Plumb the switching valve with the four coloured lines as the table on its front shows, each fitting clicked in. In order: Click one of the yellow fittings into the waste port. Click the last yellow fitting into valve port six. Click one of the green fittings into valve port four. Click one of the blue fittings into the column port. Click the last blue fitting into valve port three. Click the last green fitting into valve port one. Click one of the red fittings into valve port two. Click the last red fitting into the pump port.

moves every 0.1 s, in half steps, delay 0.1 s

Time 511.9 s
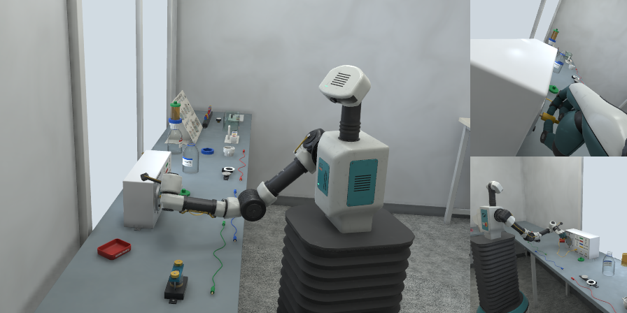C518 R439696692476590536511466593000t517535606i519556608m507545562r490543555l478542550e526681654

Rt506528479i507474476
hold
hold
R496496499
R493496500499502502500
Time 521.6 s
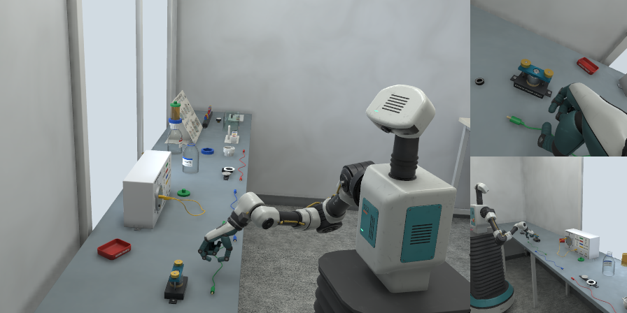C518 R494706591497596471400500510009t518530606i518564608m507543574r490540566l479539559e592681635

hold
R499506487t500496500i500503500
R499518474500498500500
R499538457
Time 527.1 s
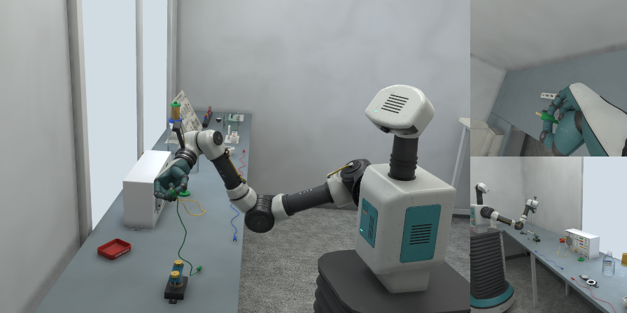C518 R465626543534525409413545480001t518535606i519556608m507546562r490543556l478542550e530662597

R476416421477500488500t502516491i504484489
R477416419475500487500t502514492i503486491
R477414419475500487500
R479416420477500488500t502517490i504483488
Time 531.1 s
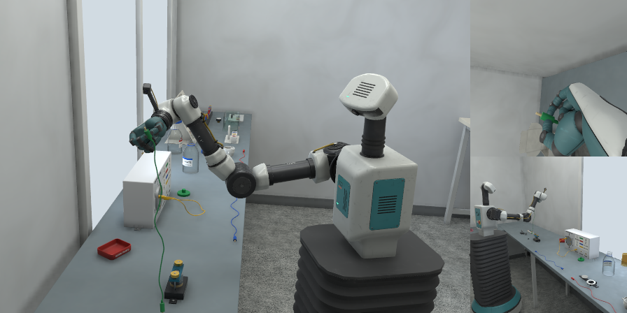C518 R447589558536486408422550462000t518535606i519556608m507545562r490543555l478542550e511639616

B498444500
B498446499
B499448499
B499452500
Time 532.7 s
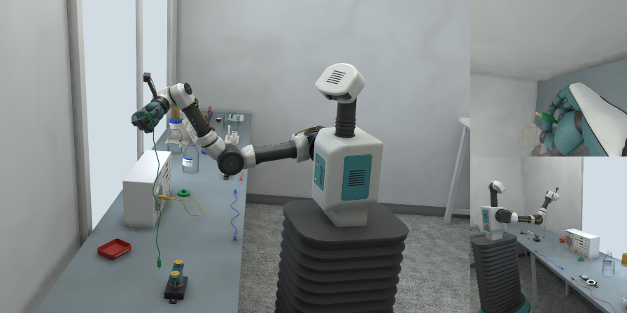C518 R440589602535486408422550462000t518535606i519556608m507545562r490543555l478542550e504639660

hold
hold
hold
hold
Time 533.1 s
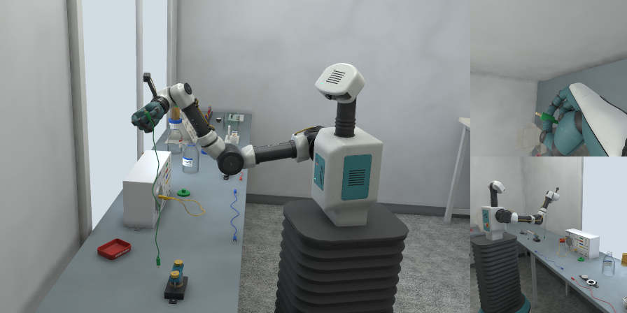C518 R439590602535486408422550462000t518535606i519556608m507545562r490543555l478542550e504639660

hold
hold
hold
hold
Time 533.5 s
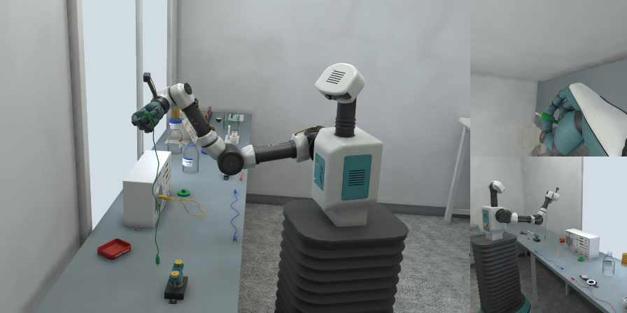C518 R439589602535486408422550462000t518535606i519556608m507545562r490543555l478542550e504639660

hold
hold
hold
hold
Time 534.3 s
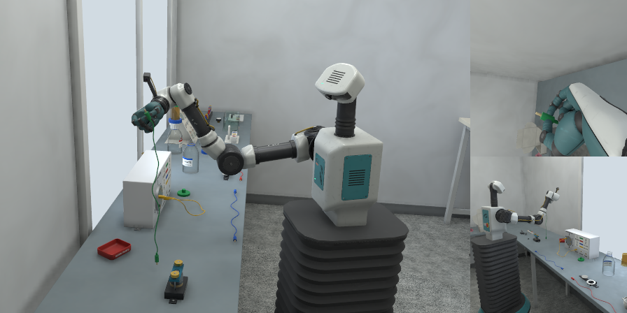C518 R439589602535486408422550462000t518535606i519556608m507545562r490543555l478542550e504639660

hold
hold
hold
hold
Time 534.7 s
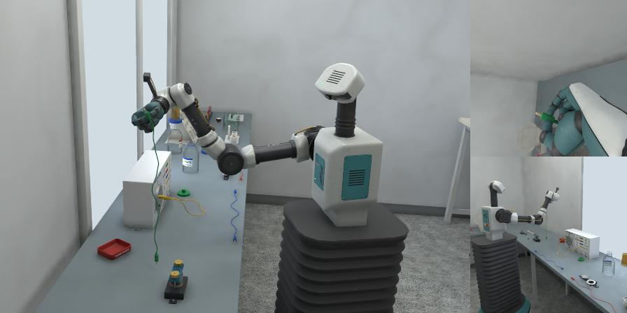C518 R439589602535486408422550462000t518535606i519556608m507545562r490543555l478542550e504639660

hold
hold
hold
hold
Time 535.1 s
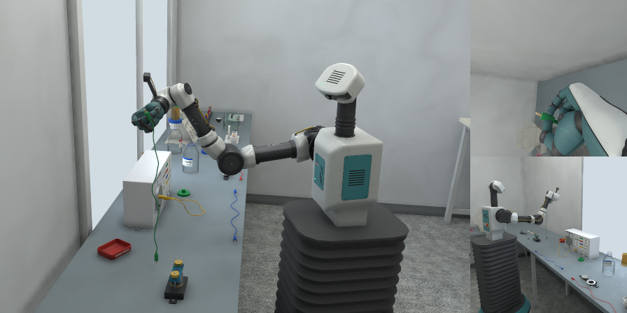C518 R439589602535486408422550462000t518535606i519556608m507545562r490543555l478542550e504639660

hold
hold
hold
hold
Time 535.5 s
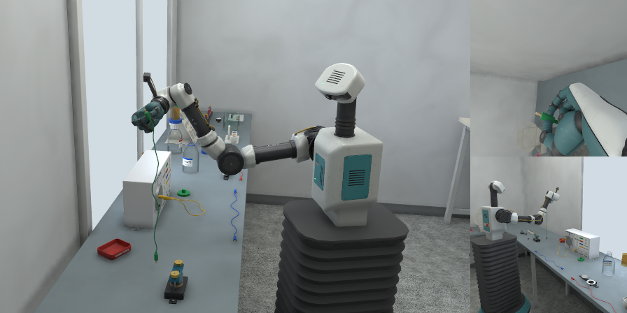C518 R439589602535486408422550462000t518535606i519556608m507545562r490543555l478542550e504639660

hold
hold
hold
hold
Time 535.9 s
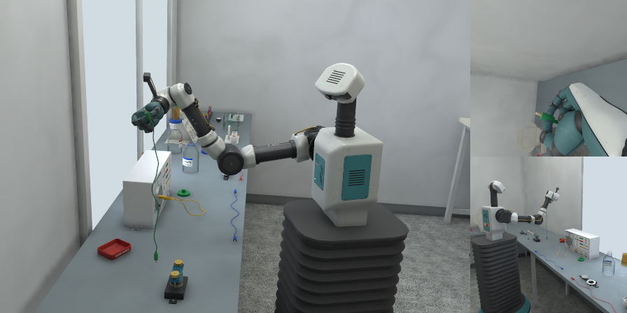C518 R439589602535486408422550462000t518535606i519556608m507545562r490543555l478542550e504639660

hold
hold
hold
hold
hold
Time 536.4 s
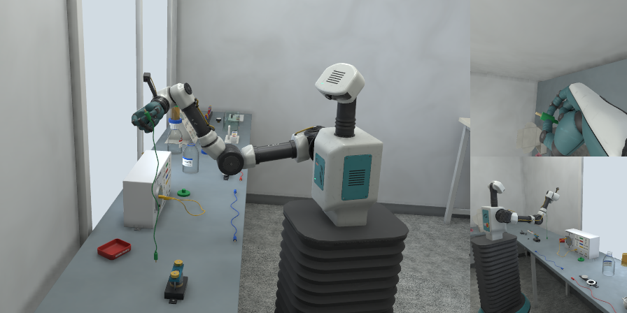C518 R439589602535486408422550462000t518535606i519556608m507545562r490543555l478542550e504639660

R512502507
R524510518
R543522536
R555530553
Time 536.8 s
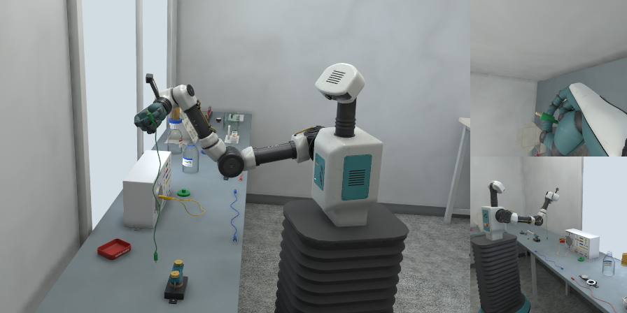C518 R442591605535486408422550462000t518535606i519556608m507545562r490543555l478542550e504642661

R561536569t502515492i503485490
R555538580t503518489i504482487
R543536591t503521487i505480485
R531536600t503524484i505478482
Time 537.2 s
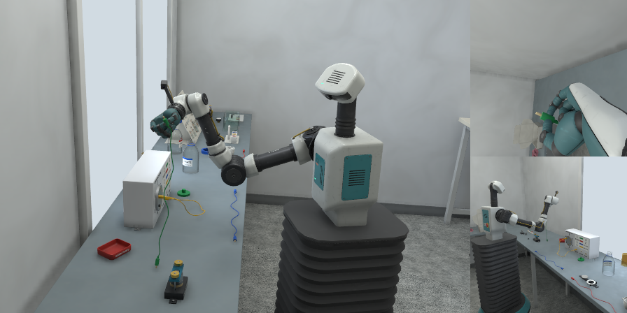C518 R452599619535486407422550463000t518535606i519556608m507545562r490543555l478542550e509655675

R518538600502500497500t504526482i506476480
R509548593505504494500t504528479i507474477
R501562577509508487500t504525483i506476480
R496578564513514482500t503521487i505479484m500501498r500501499l500501499
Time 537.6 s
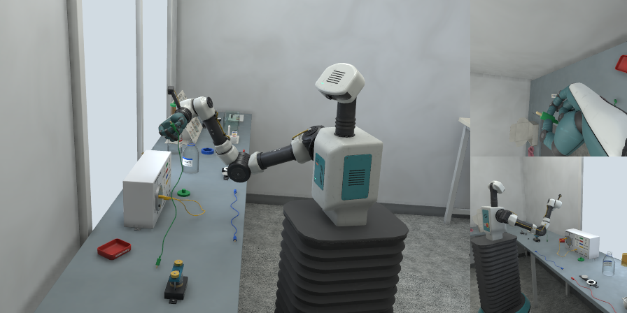C518 R455610641531487406423554467000t518536606i519556608m507545562r490543555l478542550e518660702

R490590547518518476500t502517490i504482487r500501498
R487598542520522473500t501513493i503486491r500501499
R489602539522522469500
R492602541522524469500m500500501r500500501l501499501
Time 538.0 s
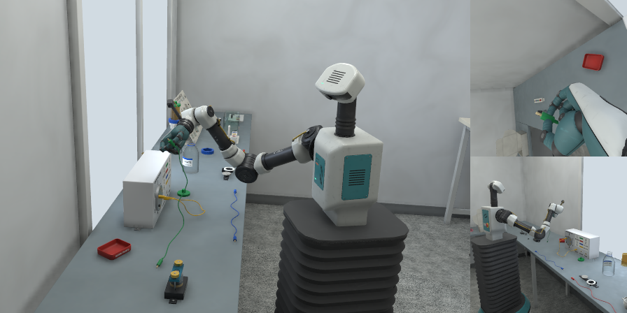C518 R452627649518494402429569483001t518535606i519556608m507546561r490544554l478543549e524664708

R498602543522524469500
R503598547521526471500
R508598550523526472500m500499501
R511594550524526473500t502515491i503485489r500499500
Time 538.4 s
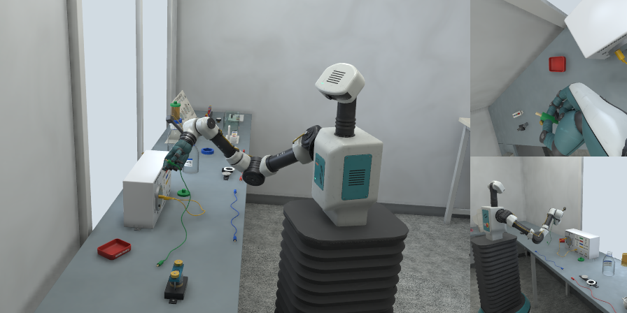C518 R450651660499509400446584508001t518535606i519556608m507545562r490544555l478542550e534670715

R515594553524526473500t502514493i503486491
R519592556524526473500
R525590558524526473500
R529586558524526473500t502515492i503485490
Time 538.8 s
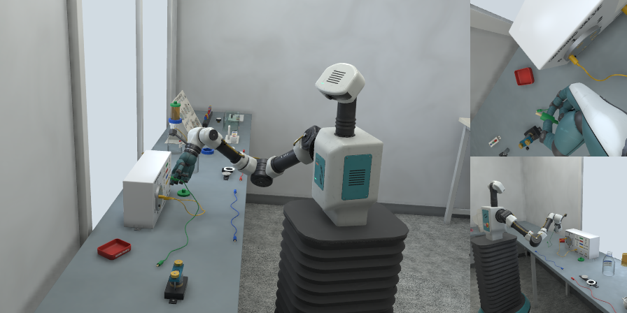C518 R453671671485527405466589530000t518535606i519556608m507545562r490543556l478542550e542673720

R534584562526528474500t502514493i503486491
R537580564528528476500
R540574567528528478500
R540572567528528478500
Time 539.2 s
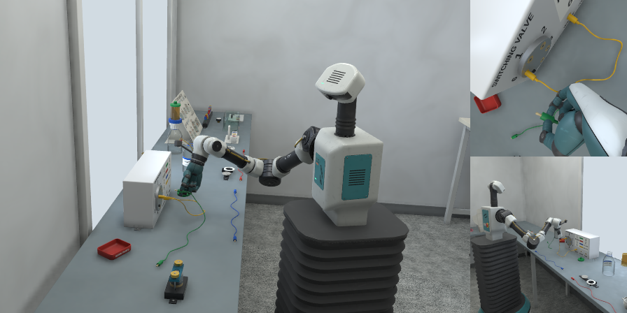C518 R459689685473547416489585551000t518535606i519556608m507545562r490543556l478542550e551674725

R529570558525524483500
R512570548521520485500t502515491i503485489
R491564533514512491500i503485490
R475556517508506493500
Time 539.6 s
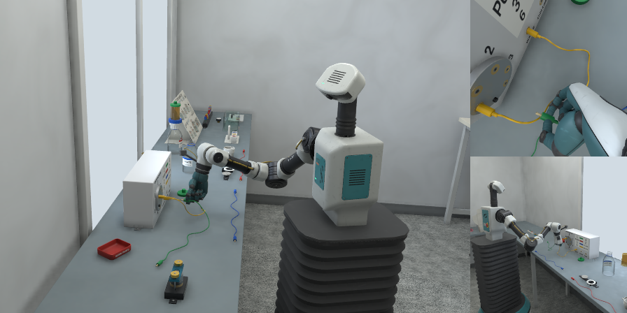C518 R462703696468561427505578563000t518535606i519556608m507545562r490543556l478542550e554678723

R472542507t503518489i504482487
R477526501t502515492i503485490
R488512499
Ri503485491
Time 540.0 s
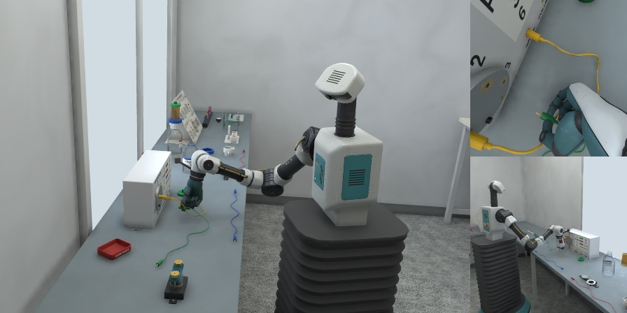C518 R457711697468562428507577564000t518535606i519556608m507545562r490543556l478542550e550682715

hold
hold
hold
hold
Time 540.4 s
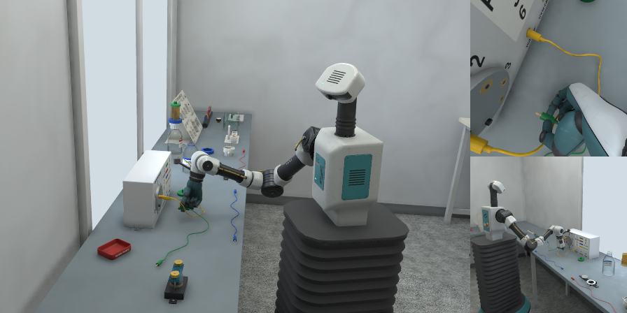C518 R457711697468562429507577564000t518535606i519555608m507545562r490543556l478542550e550682715

R498494499
hold
hold
hold
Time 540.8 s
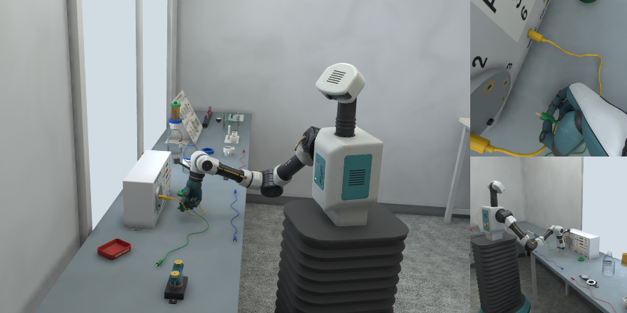C518 R457711697468562429507577564000t518535606i519555608m507545562r490543556l478542550e550682715

hold
hold
hold
hold
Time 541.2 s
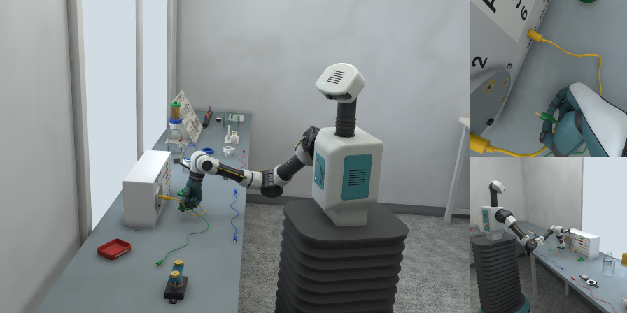C518 R457711697468562429507577564000t518535606i519555608m507545562r490543556l478542550e550682715

hold
hold
R493496500
R481496499
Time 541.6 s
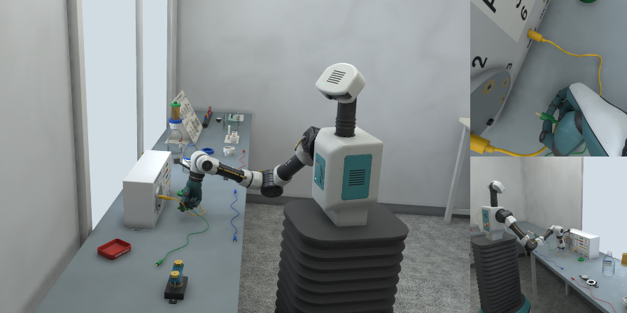C518 R457711697468562429507577564000t518535606i519555608m507545562r490543556l478542550e550682715

R466496500502500501500
R454496501
R452494502
R454494501
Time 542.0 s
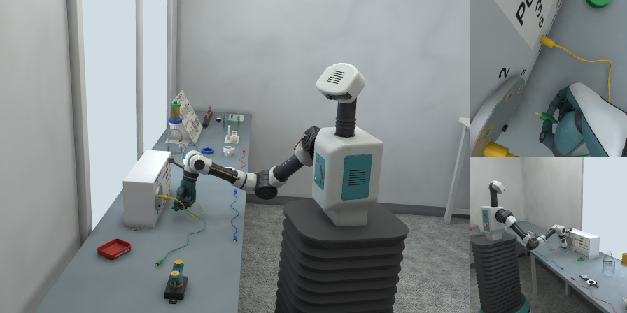C518 R448710698468562429506577564000t518535606i519555608m507545562r490543556l478542550e541682708

R469496502
R483496500
R494496501
hold
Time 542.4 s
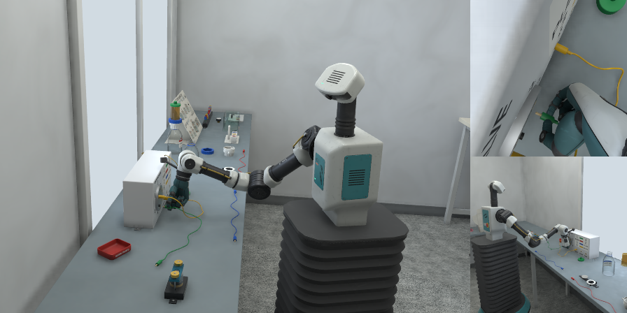C518 R443710698468563429506576564000t518535606i519555608m507545562r490543556l478542550e537680704

hold
hold
hold
R497496498
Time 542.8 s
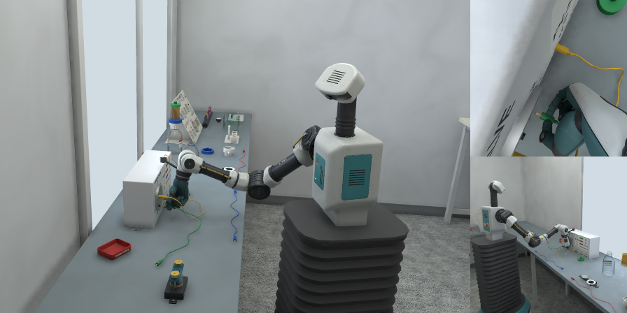C518 R443710698468563429506576564000t518535606i519555608m507545562r490543556l478542550e536680704

R491496499500498500500
R490496497
R491496499
R493494500
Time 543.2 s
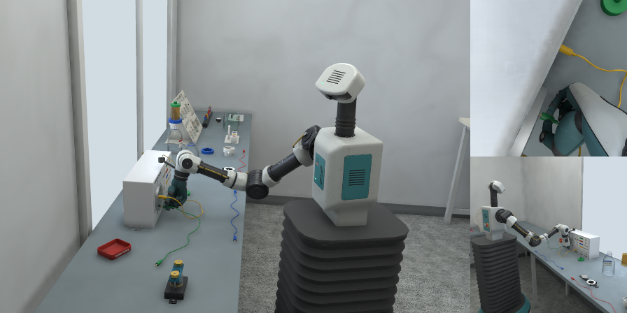C518 R441711698469562428506576564000t518535606i519555608m507545562r490543556l478542550e534679702

R494494501
R494494498500502500500
R494494498t503518489i504482488l500500501
R494494498498502499500t503521487i504480486
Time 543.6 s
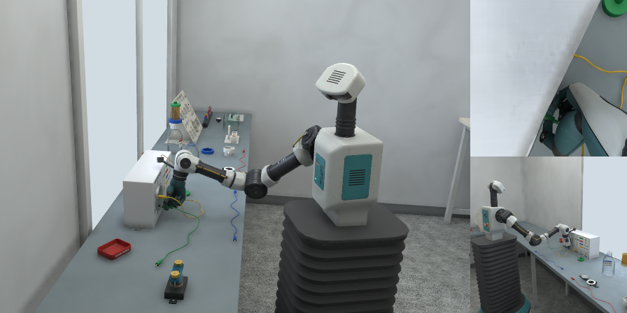C518 R440710698468563429507576564000t517535606i519556608m507545562r490543556l478542550e533678702

Rt503524484i505477483
Rt504526482i506475480
Rt506529479i507473477
R500496497502500501500t506530477i507473475
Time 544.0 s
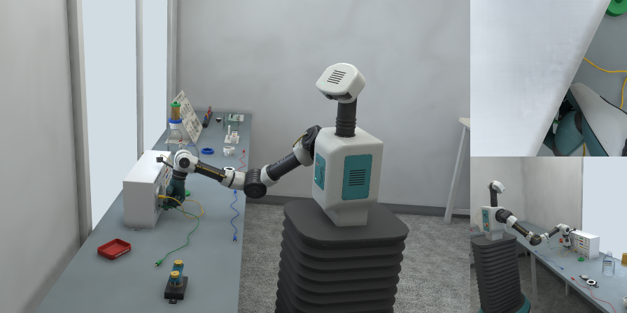C518 R439710698468562428508577564000t517535606i519556608m507545562r490543556l478542551e532678701

R500496497
hold
hold
R496496499
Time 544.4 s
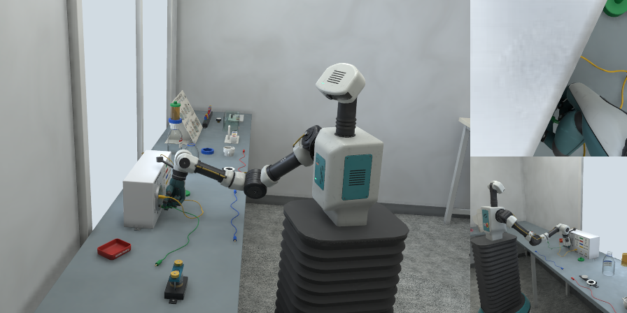C518 R439710698468563429507576564000t517536606i518556608m507545562r490543556l478542551e532678701

R493496500500502497500
R491496499500504497500
R490494497500504497500
R487494498500504497500
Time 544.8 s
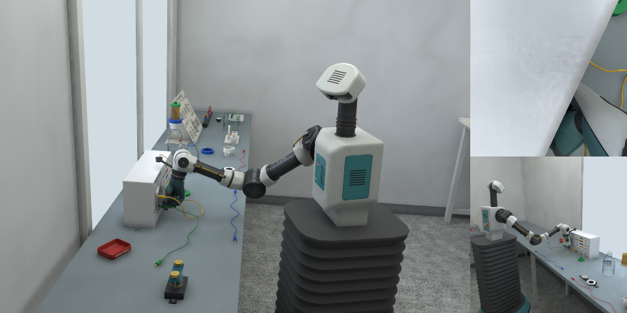C518 R439710698468563429509576564000t517536606i518556608m507545562r490543556l478542551e531677700

R487494498500502497500
hold
hold
R493496500
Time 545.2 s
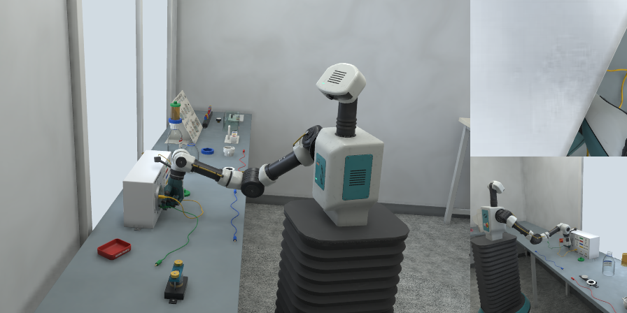C518 R438710698468563429511576563000t516537606i518557608m507545562r490543556l478542551e529676699

hold
hold
hold
R497496498
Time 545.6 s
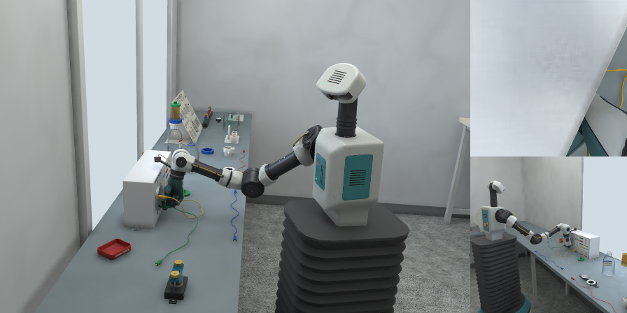C518 R438710698468563429511577563000t516537606i518557608m507545562r490543556l478542551e529676699

R502496497
R507496498
R510496497
R508496496
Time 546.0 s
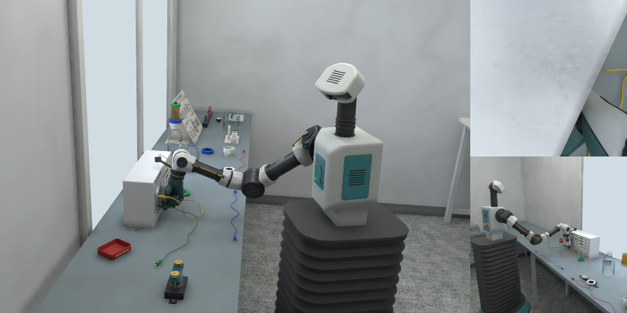C518 R438710698468563429511576563000t517537606i519557608m507545562r490543556l478542551e530677700

R508496496500500497500
hold
hold
R504496498500500500500
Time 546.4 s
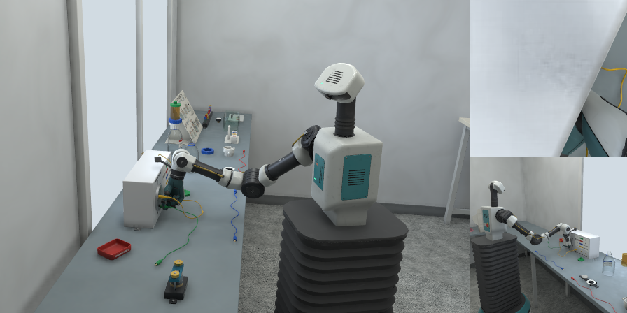C518 R438710698469563429512577563000t518537606i519557608m507545562r490543556l478542551e530677700

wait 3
Rt504524482i506474479
Rt502511494i503487493
Rt500499500i500501500
Rt500498500i500503500
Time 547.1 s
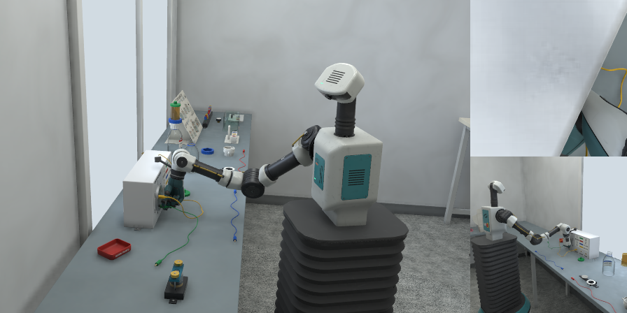C518 R439710698468563429512577563000t518536606i518557608m507545562r490543556l478542551e530677700

Rt500496500i500504500
Rt500493501i499507499m500499504r500499504l501498502
Rt500495500m500499506r500499503l500499503
Rt500498500i500503500m500500506r500498506l501498505
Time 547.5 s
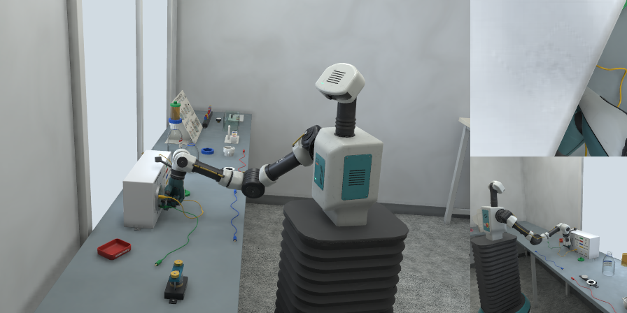C518 R439710698469563429512577563009t518530607i518564608m507544565r490542558l478541552e530677700

Ri500499500m499500506r500499504l500500504
R505492504t500501500i500499500m499500506l500500502
R510488507r500500502l500500502
R523480512m500500502r500500502
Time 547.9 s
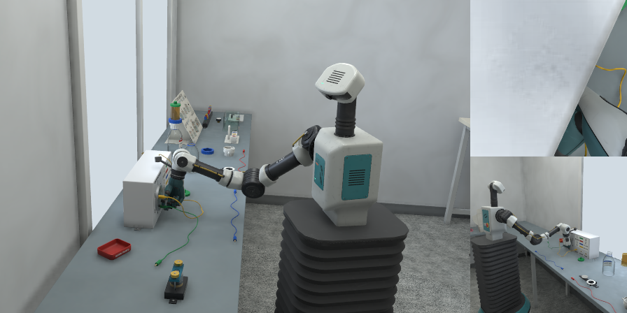C518 R439709698468563429512577563009t518529607i518564608m506543573r490541562l478540556e530677700

R538472516r500500502
R558464515m500500501r500500502l501500501
R576460511l501500501
R583464501502494504500
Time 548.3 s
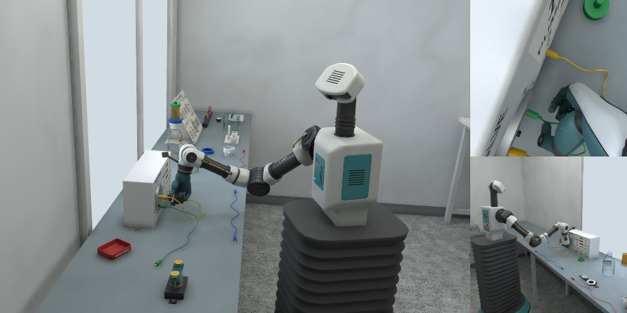C518 R449704702468563430512576563009t518530607i518565608m506543574r490541565l479540559e540678712

R582470493505486506500l500499501
R566484484507474510500
R550496479511464515500
R532506476514458518500
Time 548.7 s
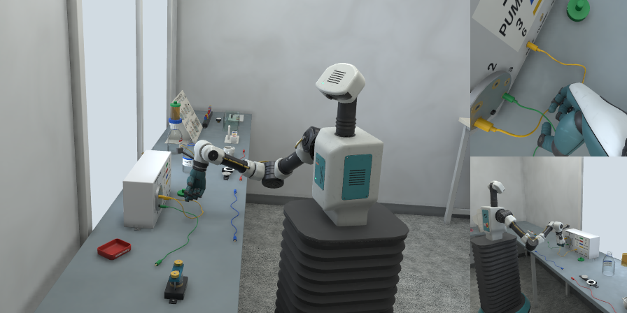C518 R462700700473565429500574567009t518530607i518565608m506543574r490541565l478539559e552676724

R522510477514458518500
R513508482511468515500
R509504487507478510500
R506500492505488506500
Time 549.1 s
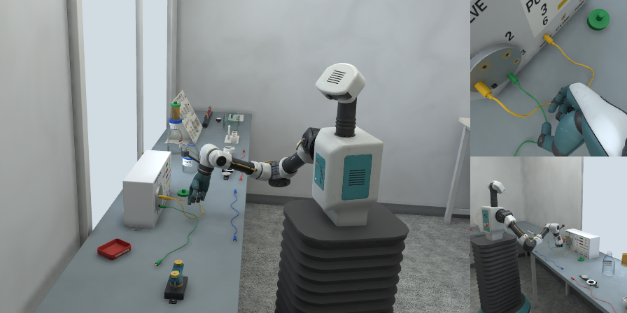C518 R466703697483568429475567570009t518530607i518565608m506543574r490541565l478539560e558676727

hold
hold
hold
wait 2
B493501501
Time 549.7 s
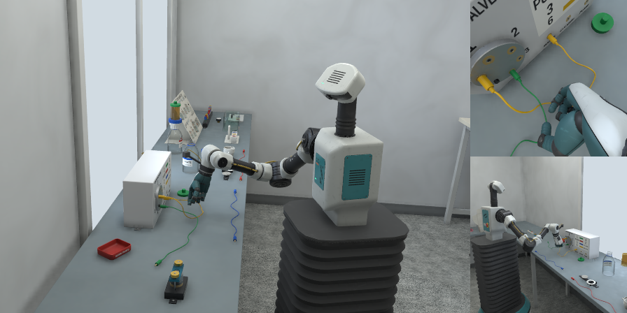C518 R467703696484569430471565570009t518530607i518565608m506543574r490541565l478539560e559676727

B479505502
B465508503
B457510503
B457509503
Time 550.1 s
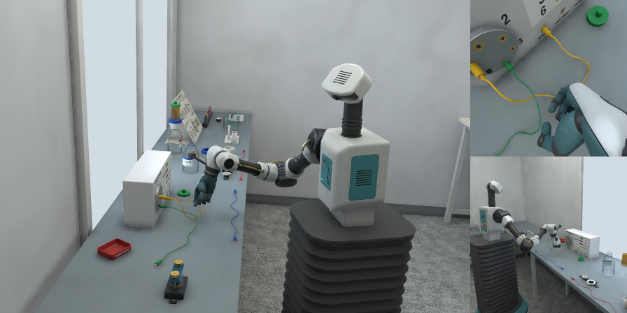C518 R479703695485569430471565570009t518530607i518565608m506543574r490541565l478539560e572675728

B467507502
B485503501
hold
hold
